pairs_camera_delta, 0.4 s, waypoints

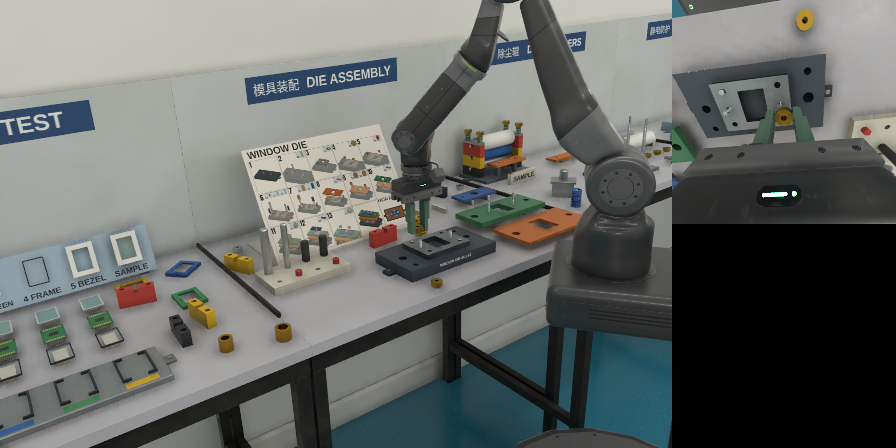R 190 7 1375, 7 94 35, -86 23 -45, 25. Base. Camera 600, -7 -93 -35

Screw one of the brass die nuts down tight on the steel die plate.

position x=+7 y=+11 z=+8 rotation rx=+0.1 ry=-2.1 rz=-0.7 grip=-24 | base forward=+0 left=+0 turn_left=+0.0
